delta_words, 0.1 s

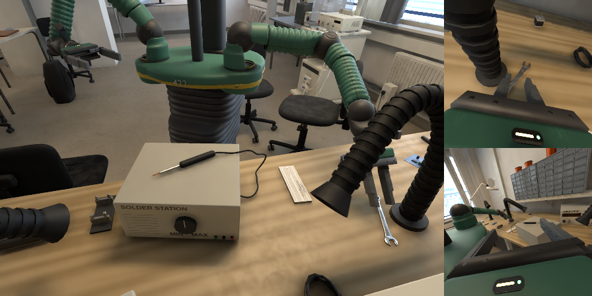R -407 230 825, 84 7 -54, -54 -2 -84, 110. L 436 516 448, 12 69 -71, -98 0 -17, 36. Base. Camera 1288, -1 59 81, 100 1 0

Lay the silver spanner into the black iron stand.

R right 0 L right 2 down 17 near 24 tipaway 0 B500500500
